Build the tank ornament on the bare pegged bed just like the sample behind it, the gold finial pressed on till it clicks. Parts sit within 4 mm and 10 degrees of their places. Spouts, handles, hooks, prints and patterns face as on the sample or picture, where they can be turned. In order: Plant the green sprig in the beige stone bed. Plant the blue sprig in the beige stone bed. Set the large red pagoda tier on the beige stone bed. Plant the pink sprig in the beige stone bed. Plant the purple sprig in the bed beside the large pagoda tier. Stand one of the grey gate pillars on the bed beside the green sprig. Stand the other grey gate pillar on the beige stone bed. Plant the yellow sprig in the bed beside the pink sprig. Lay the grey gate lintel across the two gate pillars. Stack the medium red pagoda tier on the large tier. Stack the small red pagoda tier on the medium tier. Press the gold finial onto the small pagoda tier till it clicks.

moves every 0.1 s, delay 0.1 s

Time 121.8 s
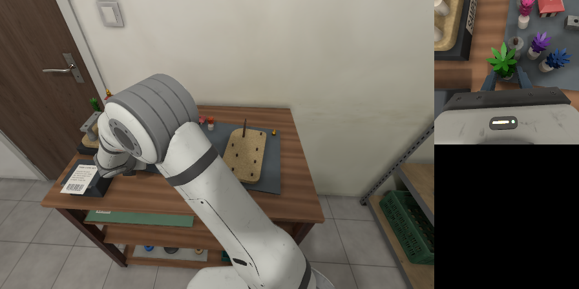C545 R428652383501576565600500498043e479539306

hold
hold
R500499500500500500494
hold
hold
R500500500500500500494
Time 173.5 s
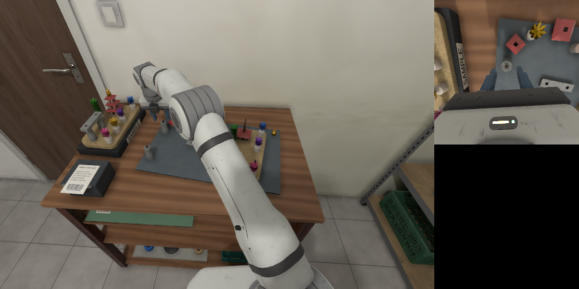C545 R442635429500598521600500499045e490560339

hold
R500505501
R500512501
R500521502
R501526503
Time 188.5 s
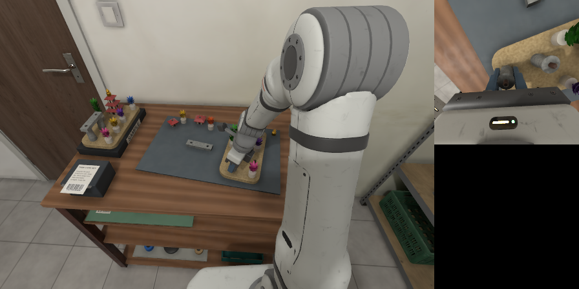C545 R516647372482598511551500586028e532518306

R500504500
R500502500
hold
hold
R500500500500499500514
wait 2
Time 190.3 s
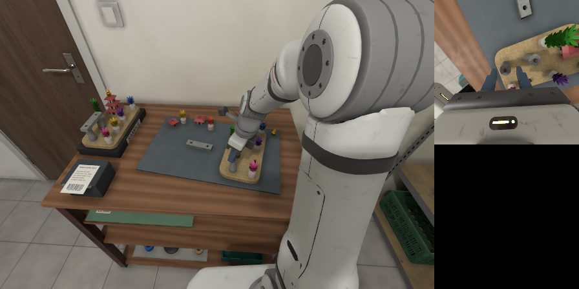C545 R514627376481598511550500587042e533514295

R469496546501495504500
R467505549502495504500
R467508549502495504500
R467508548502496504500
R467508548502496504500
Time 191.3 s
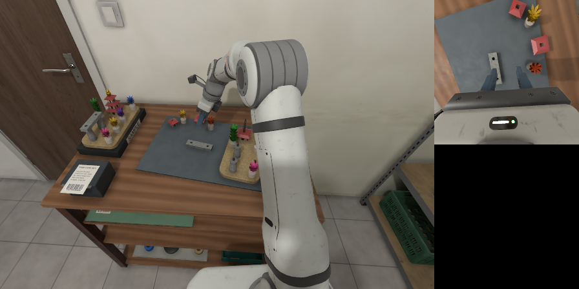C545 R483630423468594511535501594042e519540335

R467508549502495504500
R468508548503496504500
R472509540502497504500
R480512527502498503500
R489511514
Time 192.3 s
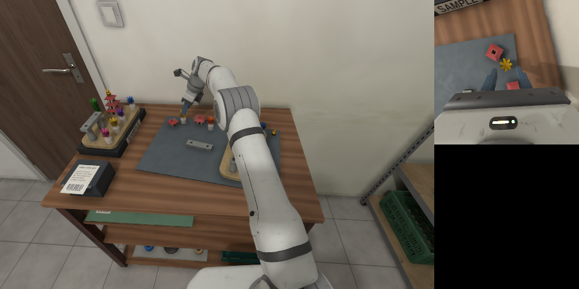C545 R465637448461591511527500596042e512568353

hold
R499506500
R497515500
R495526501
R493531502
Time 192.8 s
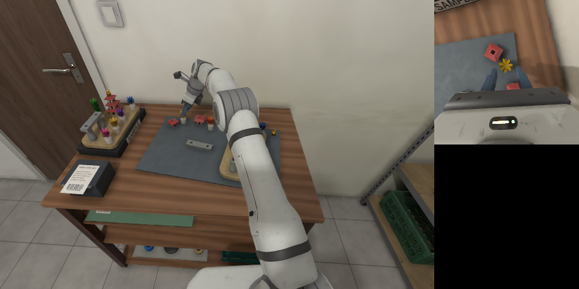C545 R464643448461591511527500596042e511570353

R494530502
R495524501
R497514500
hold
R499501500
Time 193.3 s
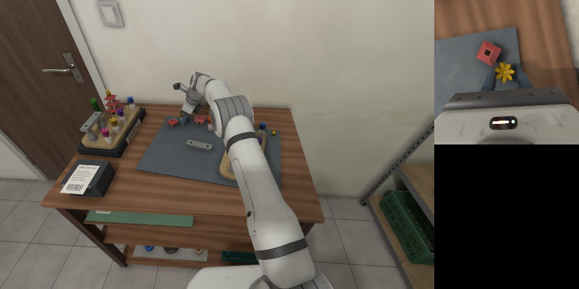C545 R462653449461591511527500596042e510576355

hold
R500500500500500500460
R500499500500500500460
R501499500500500500460
hold
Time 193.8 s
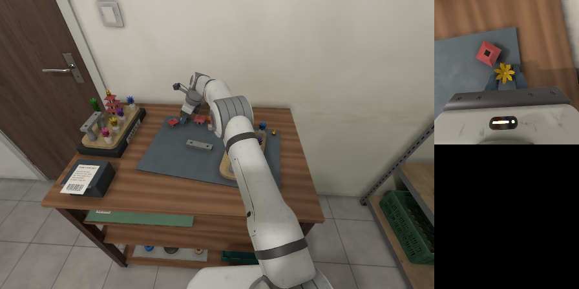C545 R462653449461591511527500596027e509576355

R500500499
hold
hold
R500500500
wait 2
R500493500
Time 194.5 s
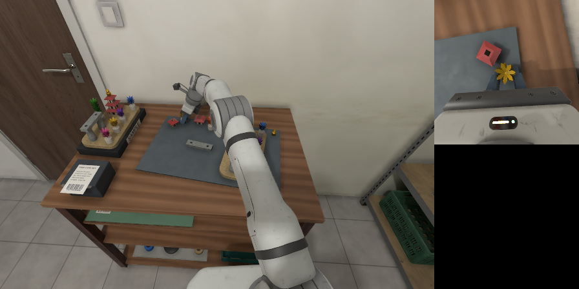C545 R462653449461591511527500596027e510576355

R500483500
R502467498
R506457494
R514452487500501500500
R523455479500502500500
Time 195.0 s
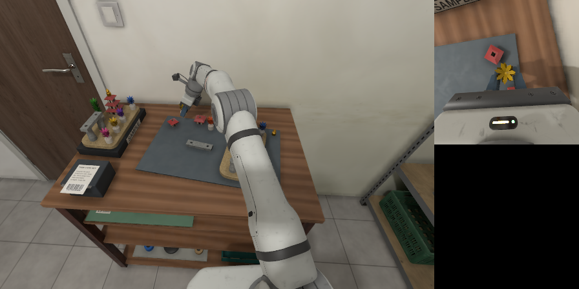C545 R465637447461591512528500596027e512565351

R532465472500503500500
R539476467500504500500
R541484464499504500500
R542486462499504500500
R542487462499504500500
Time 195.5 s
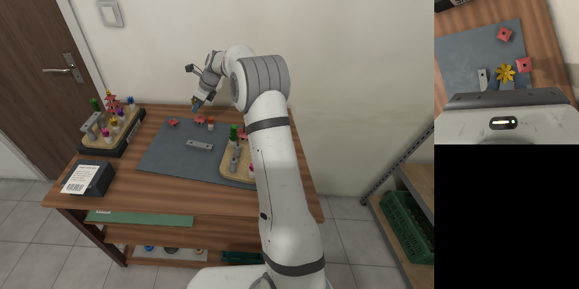C545 R483624430461591514534500594027e522540335

R543488463500504499500
R543488463500504499500
R542488463499504500500
R542487463499504500500
R542488463499503499500
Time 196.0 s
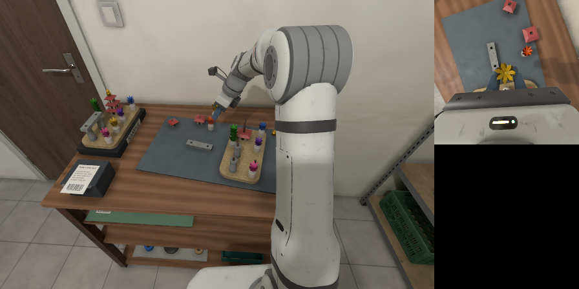C545 R505618411462591517541500591027e532524317

R542488463500504499500
R542488463500504500500
R542487463499504500500
R542490464499504500500
R541500465499504499500
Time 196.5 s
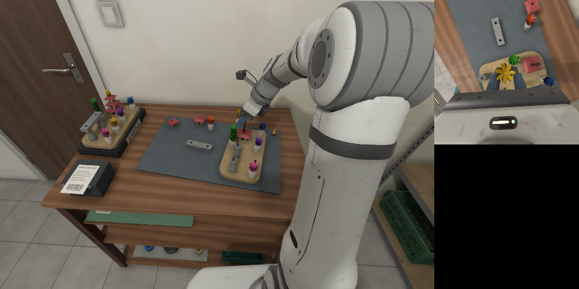C545 R526612392463591520548500588027e539515298

R538513467500503499500
R528531476499502500500
R517546486499502500500
R507555495
R502554499
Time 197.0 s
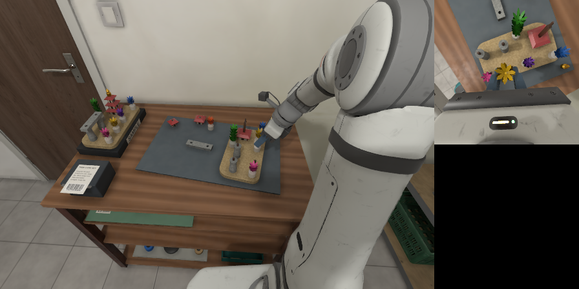C545 R538629381464591521551501586027e543516298

R500543500
R500531500
R500516499
R500507500
hold
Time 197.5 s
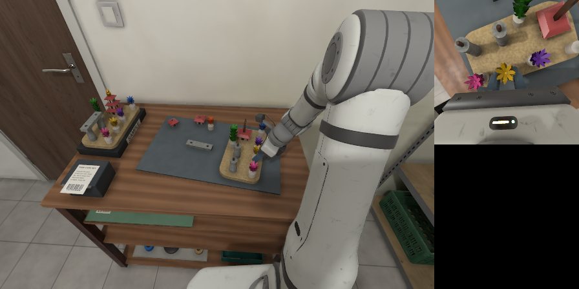C545 R538643381465591521551500586027e545520308

hold
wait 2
R500501500
R500503500
R500506500
R500507500
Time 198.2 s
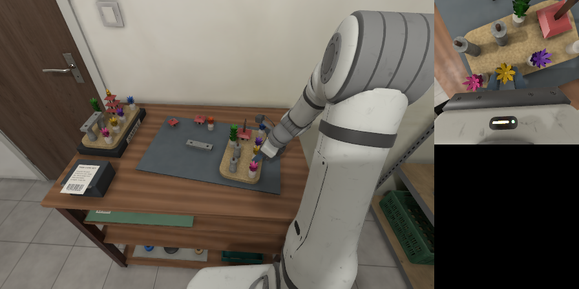C545 R538645381465591521551500586027e546520309

R500508500
R500509500
R500512499
R500515499
R500514499
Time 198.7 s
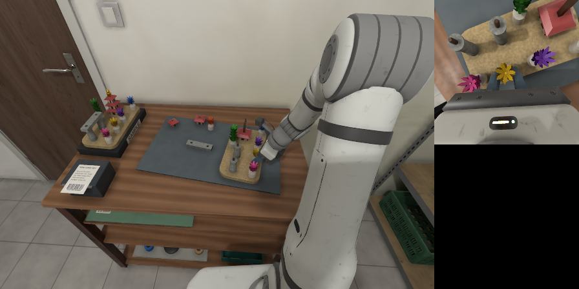C544 R538647382464591522551500586027e546522312

R500512500499500499500
R500510500
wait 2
R500507500
R500505500
R500502500
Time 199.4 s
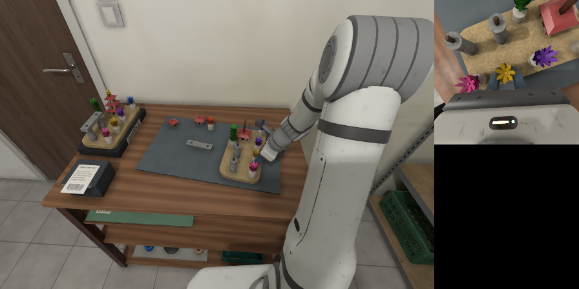C545 R539648382464591522551500586027e547522312

R500500500
hold
R500499500500500500514
hold
hold
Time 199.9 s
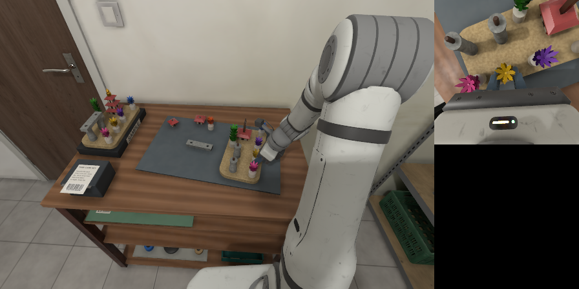C545 R538648381464591521551500586030e546522311

hold
R500499499
R501494499
R503485498
R505471497
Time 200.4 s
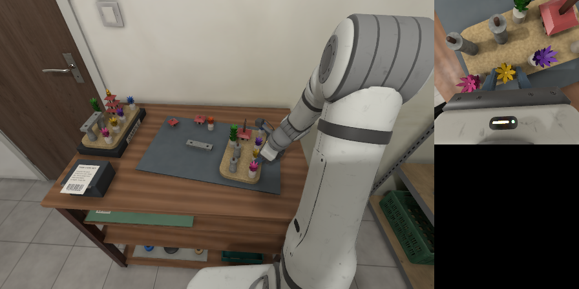C545 R539646381464591521551500586041e546521309

R507459495
R507451495500500499500
R504449497499499498500
R491454504498498497500
R477462511497496495505
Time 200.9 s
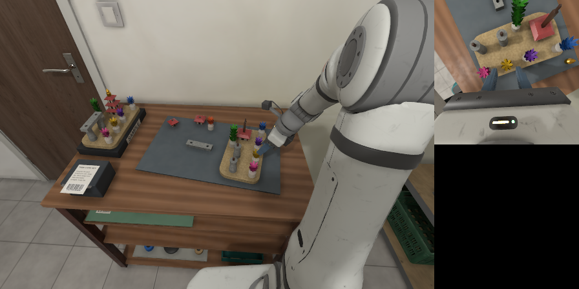C545 R541624379466592520551500586041e543514294

R464477517497495493500
R457490520497495492500
R453499522496495492500
R453502523496495492500
R453503523497495492500
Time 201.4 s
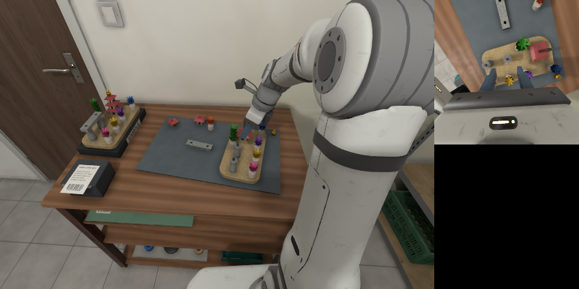C545 R521616389477597512543499590046e535516300

R453503522497495492500
R453502522497495492500
R453503523497495492500
R454507523497495492500
R456514521497495492500
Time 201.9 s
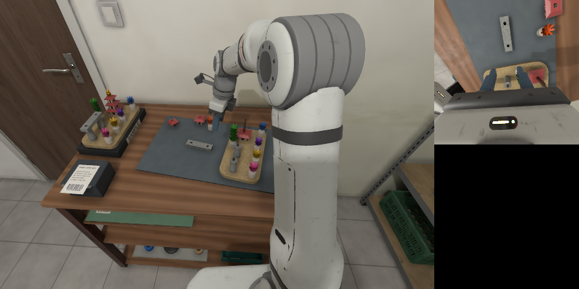C545 R497617401491599504535499594046e522525316

R464527518497496494500
R473539513498497496500
R485547508
R493548503500499499500
R499539500
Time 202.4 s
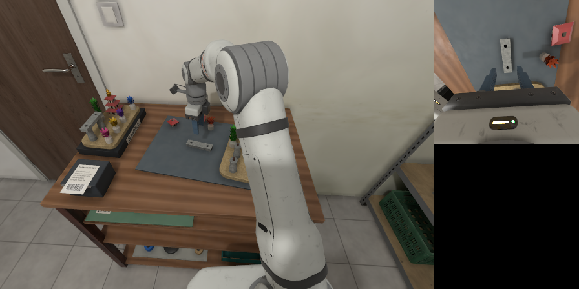C545 R483635408499600500530500596046e512537329

R500528500
R501515500
R500506500
hold
hold
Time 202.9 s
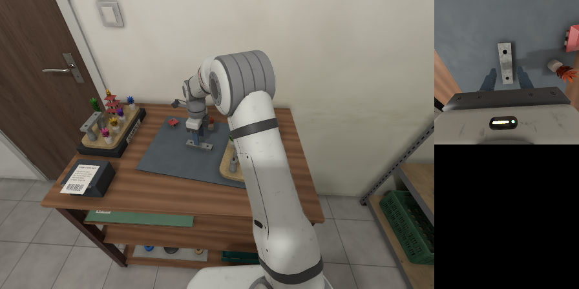C545 R483646408500600500529500596046e511540332

hold
R501507500
R501515500
R500520500
R500520500
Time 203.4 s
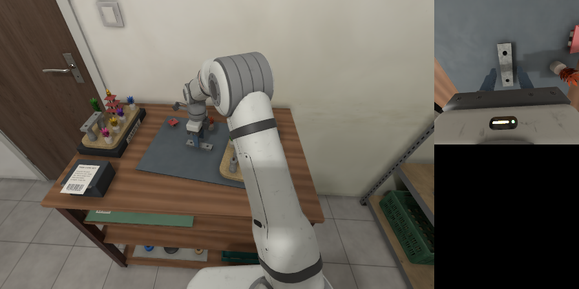C545 R483651408500600500529500596046e510541333

R500513499
R500507499
R500501500
R500500500
R500499500500500500460
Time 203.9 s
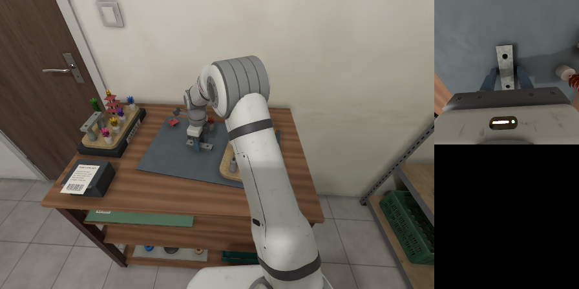C545 R483654408500600500529500596046e510543335

R500500500500500500460
R500499500500500500460
R500500500500500500466
hold
hold
hold
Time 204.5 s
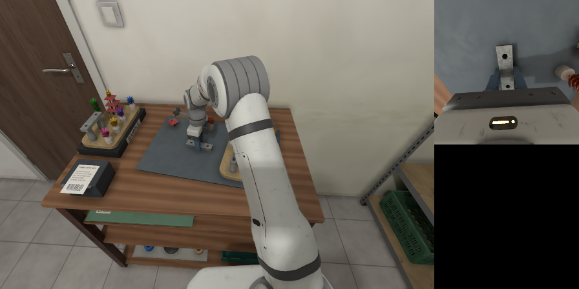C545 R483654408500600500529500596029e510543335

hold
R500492500
R500483499500501500500
R502468498500503500500
R505459496500505500500
R509456494500511500500
R513462490500516500500
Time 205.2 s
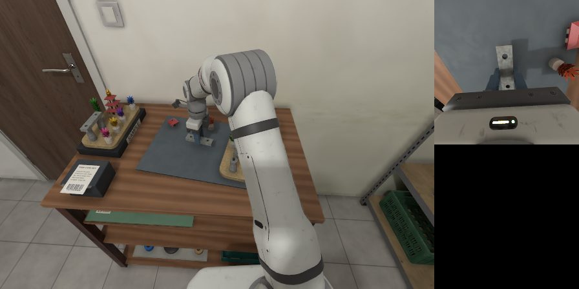C545 R484641407500600500534500594029e513536328

R515471488500519500500
R516478488500519500500
R516483488499519500500
R516486489499519500500
R516489489500519500500
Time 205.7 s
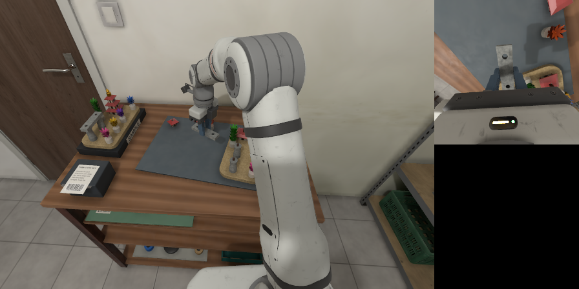C545 R492628401499600500563500578029e518528320

R515491488500519500500
R515492488500520500500
R516493488500520500500
R516492489500519500500
R516492488500519500500
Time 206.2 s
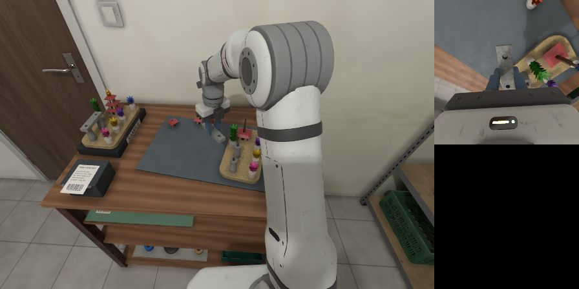C545 R500624395499600501586500551029e523523313

R516492488499519500500
R516493488499519500500
R515493488500519500500
R515493488500519500500
R516493488500519500500
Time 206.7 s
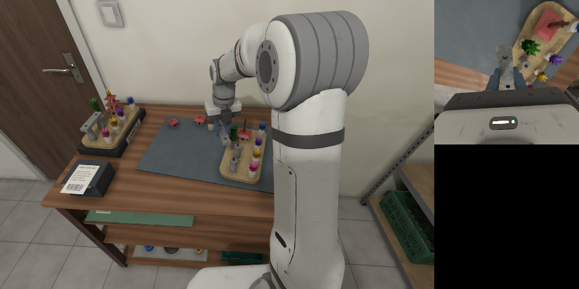C545 R508620389499600501598501519029e527519306

R516496489500520500500
R515499489500520499500
R515504489500519499500
R514513489500517500500
R513521490500515500500
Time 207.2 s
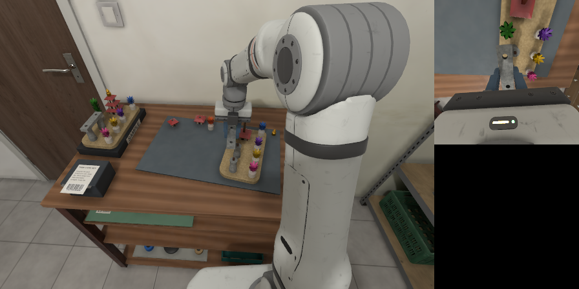C545 R515620383500600501599500485029e530517301

R509523494500510500500
R504521497500505500500
R501514499
R500507499
R500501500500500500500
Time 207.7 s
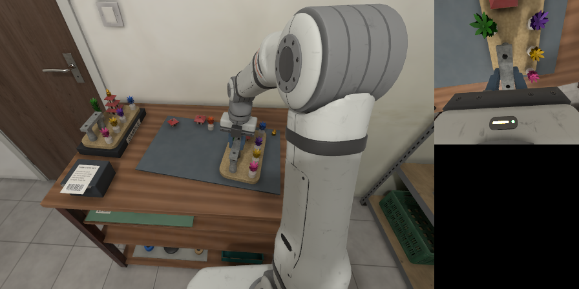C545 R519630381500600501596500473029e530518304

hold
hold
R500501500
R500503500
R500505500
R500506500
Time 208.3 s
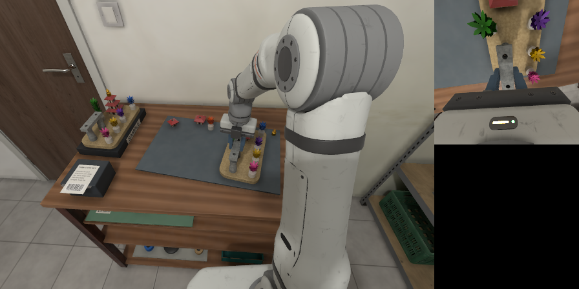C545 R518631381500600501596500473029e530518305

R500506500
R500506500
R500506500
R500506500
R500504500
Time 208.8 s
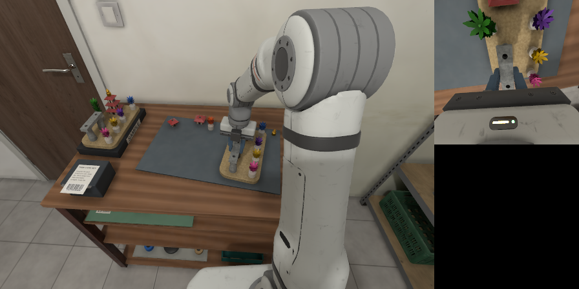C545 R518634381500600501596500473029e530519307

hold
hold
R500501499500500500514
hold
R500500500
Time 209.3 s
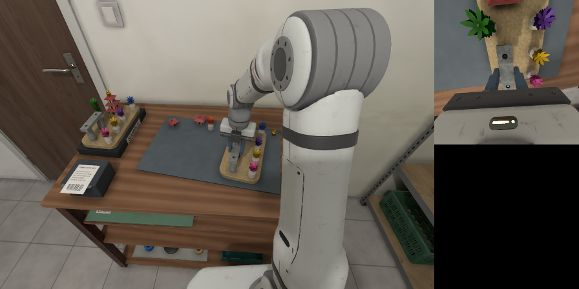C545 R518635381500600500596500473040e530519307

hold
R500495500
R500489500
R499476501
R498463504
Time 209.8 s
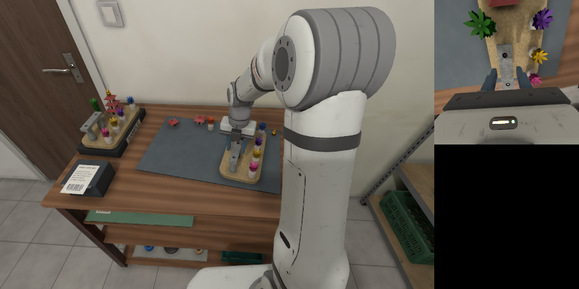C545 R518630381500600500596500473043e530518305

R492459513502500500500
R484464527503499500500
R477479540503498499524
R474495547503498499500
R472507550504498499500
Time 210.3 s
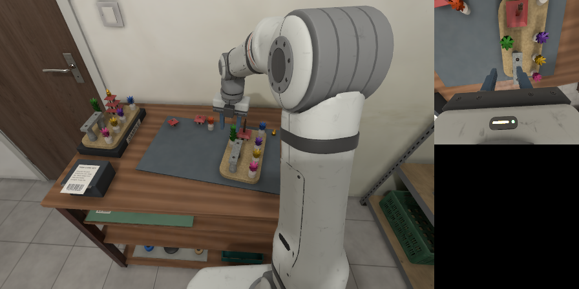C545 R510616396501600505597501475052e527520309

R471511551505498499500
R471513551505498499500
R471513551505498499500
R471513551505498499500
R471513551506499499500
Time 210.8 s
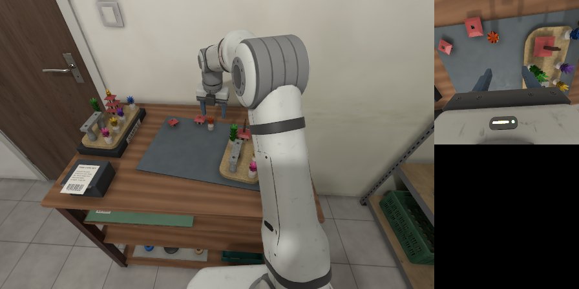C545 R496622422503599512598500478067e518535329

R472515550506499499500
R472517549505498499500
R476525545504498500500
R481535537504498500500
R489538526
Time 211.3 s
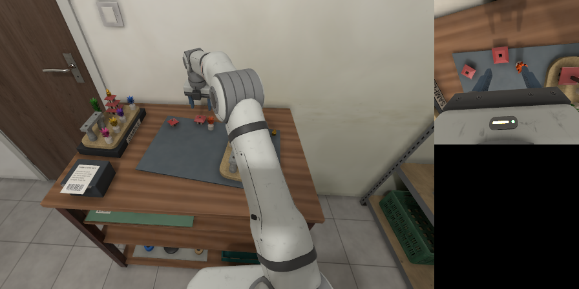C545 R483633444504598519598500481067e509557346

R494533514
R499522506
R500511502
hold
R500501500
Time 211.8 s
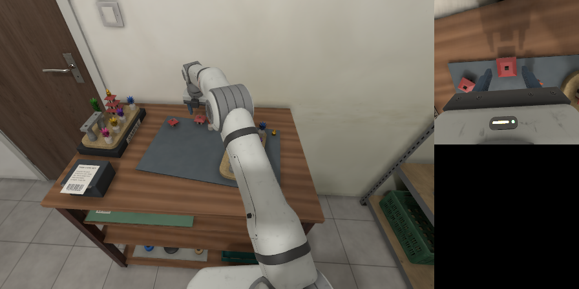C545 R482643449504598520598500481067e508565350

hold
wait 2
R501507500
R501515501
R501521502
R500520503
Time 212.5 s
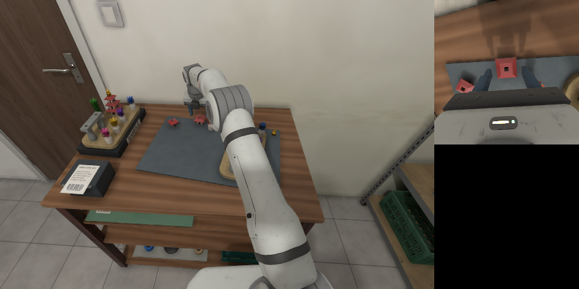C545 R482648449504598520598500481067e507567351

R500513501
R500505500
R500501500
hold
R500500500500500500460
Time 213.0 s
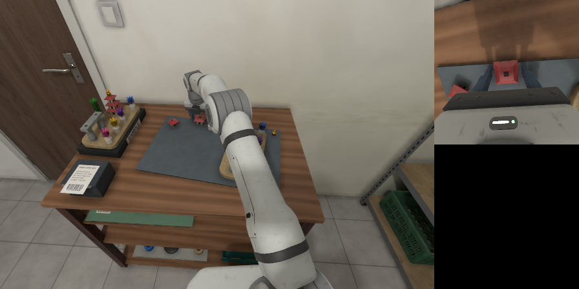C545 R482652449504598521598500481067e507569352

R500499499500500500460
R500499499500500500460
R500500500500500500460
R500500500500500500490
R500500500500500500490
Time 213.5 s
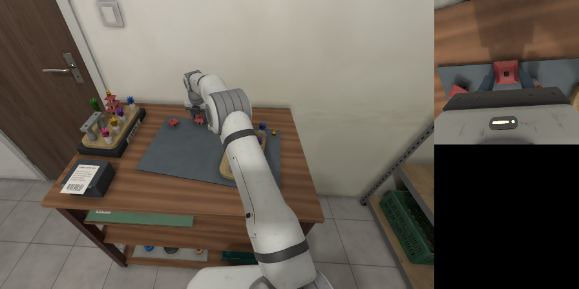C545 R482652449503598520598500481050e507569352

R500500500500500500490
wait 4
R500493500
R500484500
R500468500
R502456498
R508449495
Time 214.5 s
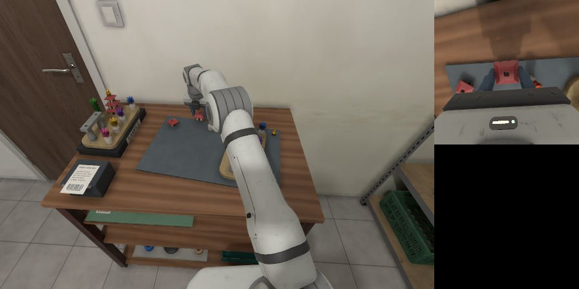C545 R482641449503598520598501481050e508565350

R516450489500501500500
R527458483500502500500
R536467477
R543478473500502500500
R545485471500503500500
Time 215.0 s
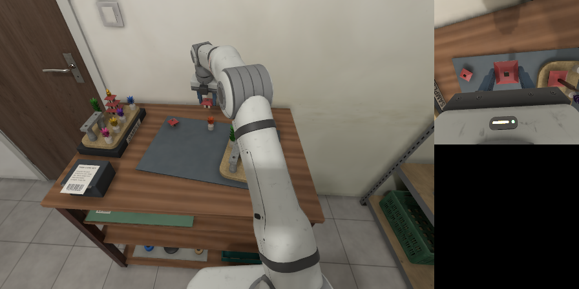C545 R496622440504598521598501479050e516545339

R547489470
R547490470499502500500
R547490470499503500500
R545491471
R542494473500502499500
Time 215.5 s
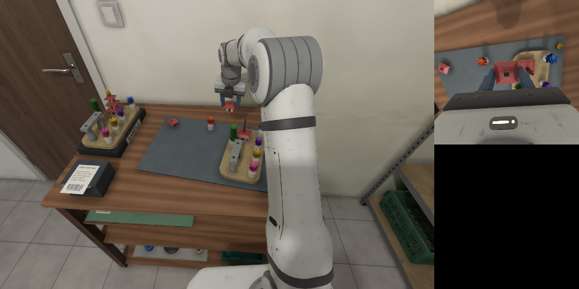C545 R520617425504598520597501474050e528530325

R537499476500502499500
R525508484
R512513493499501500500
R503512499
hold
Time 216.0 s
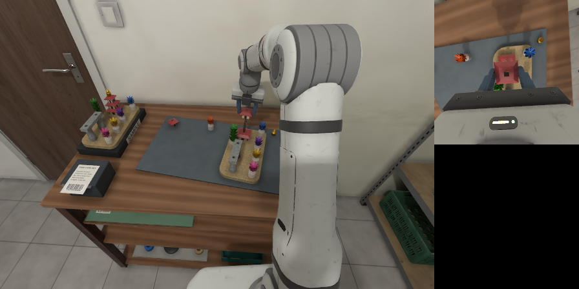C545 R531620418505598520596500472050e533526320

hold
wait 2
R500502500
R500504499
R500507499
R500507500
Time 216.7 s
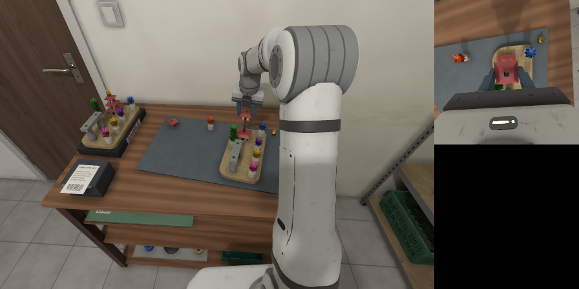C545 R531622418505598520596500472050e533527321

R500508500
R500508500
R500508500
R500509500
R500513500
